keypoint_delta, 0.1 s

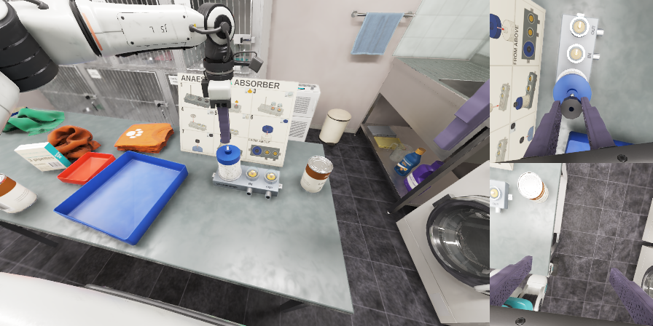R 371 149 182, 0 100 0, 98 0 -21, 128. L -59 295 414, 0 100 0, 6 0 -100, 33. Base. Camera 504, 0 71 70, 100 0 0

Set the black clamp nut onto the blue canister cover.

R499500501 L502511499504500511499500489 B500500500
